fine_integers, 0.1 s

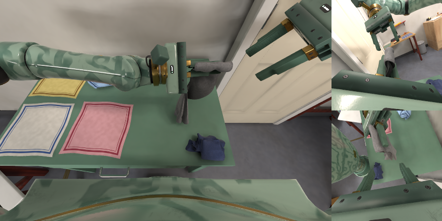R 392 -208 1111, 3 57 -82, 100 -5 0, 70. L 398 -119 1089, 7 -100 1, -74 -6 -67, 7. Base. Head 0 60. Camera 154 0 1303, 50 0 -87, 0 -100 0
39246,-20799,111132,-19213,-18364,-6016,6988,39838,-11901,108879,8348,-17054,17845,670,0,0,0,10,10470

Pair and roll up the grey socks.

39243,-20801,111135,-19213,-18364,-6017,6988,39876,-11816,108633,6997,-18462,19222,39,13,0,0,11,10464
